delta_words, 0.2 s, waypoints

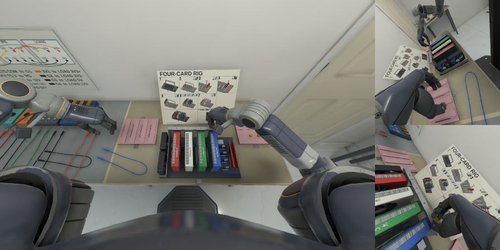R 122 494 309, 0 100 0, -52 0 86, 7, tips 15 35 124, 25 55 125, 6 59 125, -10 43 56, -22 41 51. L -332 437 249, 0 100 0, -98 0 -18, 39, tips 15 -20 124, 23 -73 125, 7 -74 125, -10 -40 66, -21 -39 59. Base. Head 0 57. Camera 645, 0 84 54, 100 0 0

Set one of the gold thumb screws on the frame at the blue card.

R right 20 up 30 ccw 7 open 17t500492500i500512500m500508500r500499504l500499503 L right 1 close 1t500500500m500500500r500500500l501499500 B500500500 E499500
